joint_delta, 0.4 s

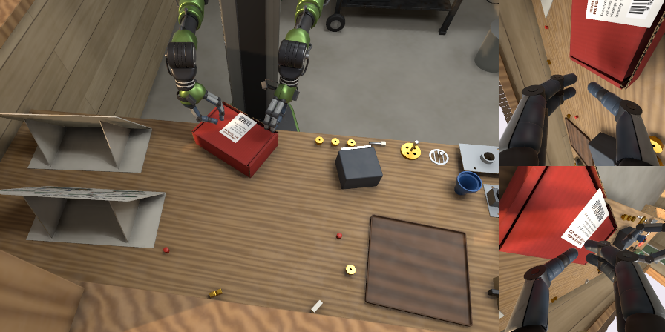R joints 9 -11 110 -2 -79 -95, 467 -203 143, 31 57 -76, -15 82 55, 10, tips 0 -14 146, 12 12 147, -12 13 147. L joints -26 2 95 1 -86 -15, 539 -30 144, 60 -48 -64, -47 43 -77, 16, tips 0 17 146, 12 -16 147, -12 -16 147. Torso joints 828. Base. Camera 1211 -173 1057, -51 4 -86, 16 99 -4

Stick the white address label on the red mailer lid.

R504480495462517614499t500500500i500500500m500500500 L472531461495445444499t500500500i500500500m500500500 B500500500
